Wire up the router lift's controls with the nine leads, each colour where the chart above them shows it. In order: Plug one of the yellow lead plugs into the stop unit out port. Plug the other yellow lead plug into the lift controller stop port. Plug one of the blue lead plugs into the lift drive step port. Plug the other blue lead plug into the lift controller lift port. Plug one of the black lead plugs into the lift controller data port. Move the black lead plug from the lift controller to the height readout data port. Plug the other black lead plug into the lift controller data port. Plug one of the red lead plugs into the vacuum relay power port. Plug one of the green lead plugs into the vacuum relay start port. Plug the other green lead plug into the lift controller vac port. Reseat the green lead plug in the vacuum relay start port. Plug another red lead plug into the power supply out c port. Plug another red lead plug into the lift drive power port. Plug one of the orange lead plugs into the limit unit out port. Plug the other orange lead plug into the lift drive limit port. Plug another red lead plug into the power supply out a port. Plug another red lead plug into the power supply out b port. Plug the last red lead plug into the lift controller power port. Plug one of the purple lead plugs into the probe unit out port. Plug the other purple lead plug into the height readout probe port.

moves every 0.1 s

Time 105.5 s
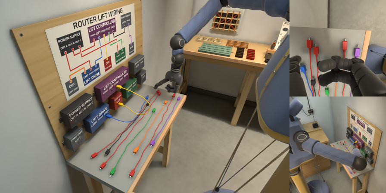C536 R547683510490600501588509454066t500386663i515475619m485475619e626540568

R504485498t500499499
R501494498
hold
hold
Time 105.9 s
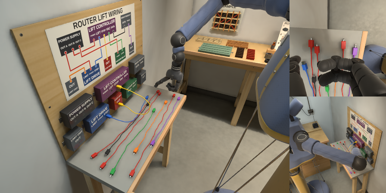C536 R547680510491600501589509454067t500386662i515475619m485475619e627538568

R502505492
R503511484
R503517478
R501519477
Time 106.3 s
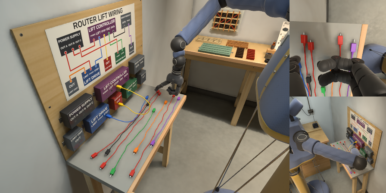C536 R548686504491600501589509454067t500385662i515475619m485475619e623541567

R499519484
R496516493
R496514499500499500500
R497511500e495505498
